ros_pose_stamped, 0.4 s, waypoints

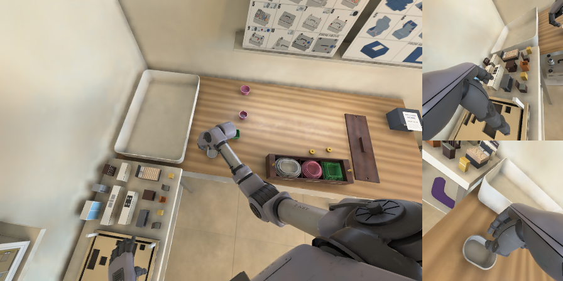R 489 -177 861, -8 -9 -99, 66 74 -12, 14, tips 15 33 124, 22 62 125, 5 62 125, -11 40 66, -27 38 59. L 224 271 1000, 12 0 -99, -99 0 -12, 96, tips 15 12 123, 26 -105 124, 5 -106 125, -16 -106 122, -40 -102 103. Base. Head -31 68. Camera 209 -30 1731, 33 -20 -92, -52 -85 0
right_pose: {position: {x: 0.4892, y: -0.1767, z: 0.8613}, orientation: {x: -0.356, y: -0.932, z: 0.057, w: 0.023}}
right_gripper: {position: 0.0142}
right_thumb: {thumb_x: 0.0148, thumb_y: 0.0325, thumb_z: 0.1240}
right_index: {index_x: 0.0218, index_y: 0.0618, index_z: 0.1251}
right_middle: {middle_x: 0.0050, middle_y: 0.0617, middle_z: 0.1252}
right_ring: {ring_x: -0.0113, ring_y: 0.0398, ring_z: 0.0659}
right_little: {little_x: -0.0271, little_y: 0.0376, little_z: 0.0593}
left_pose: {position: {x: 0.2237, y: 0.2709, z: 1.0002}, orientation: {x: -0.705, y: 0.706, z: -0.043, w: 0.044}}
left_gripper: {position: 0.0960}
left_thumb: {thumb_x: 0.0150, thumb_y: 0.0120, thumb_z: 0.1231}
left_index: {index_x: 0.0259, index_y: -0.1054, index_z: 0.1244}
left_middle: {middle_x: 0.0050, middle_y: -0.1062, middle_z: 0.1253}
left_ring: {ring_x: -0.0161, ring_y: -0.1063, ring_z: 0.1217}
left_little: {little_x: -0.0397, little_y: -0.1020, little_z: 0.1032}
base: {forward: 0.0000, left: 0.0000, turn_left: 0.000}
head: {pan: -0.548, tilt: 1.179}

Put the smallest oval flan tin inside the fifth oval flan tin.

right_pose: {position: {x: 0.4892, y: -0.1767, z: 0.8357}, orientation: {x: -0.356, y: -0.932, z: 0.056, w: 0.022}}
right_thumb: {thumb_x: 0.0149, thumb_y: 0.0329, thumb_z: 0.1239}
right_index: {index_x: 0.0222, index_y: 0.0622, index_z: 0.1252}
right_middle: {middle_x: 0.0050, middle_y: 0.0618, middle_z: 0.1252}
right_ring: {ring_x: -0.0113, ring_y: 0.0398, ring_z: 0.0662}
right_little: {little_x: -0.0273, little_y: 0.0377, little_z: 0.0591}
left_pose: {position: {x: 0.2241, y: 0.2710, z: 1.0005}, orientation: {x: -0.705, y: 0.706, z: -0.044, w: 0.044}}
head: {pan: -0.545, tilt: 1.179}
